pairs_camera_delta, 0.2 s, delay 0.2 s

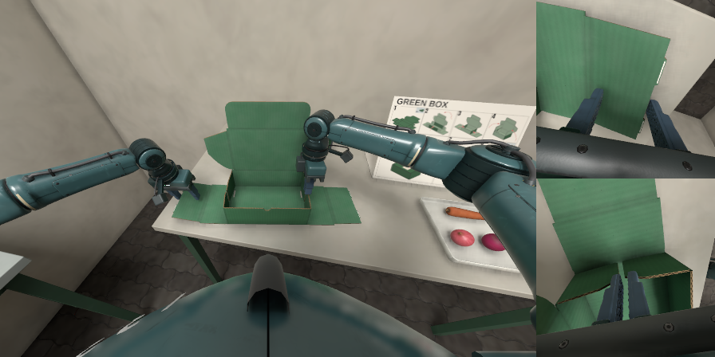R 125 32 565, 0 78 63, 0 63 -78, 8. L -272 58 601, 8 56 82, -99 -1 11, 57. Base. Head 0 45. Camera 503, 0 -71 -71

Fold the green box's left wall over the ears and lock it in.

R: position x=+1 y=+7 z=+7 rotation rx=-0.2 ry=+0.1 rz=-0.1 grip=+2 | L: position x=+30 y=-27 z=-24 rotation rx=+1.1 ry=-3.0 rz=-3.5 grip=-1 | base forward=+0 left=+0 turn_left=+0.0
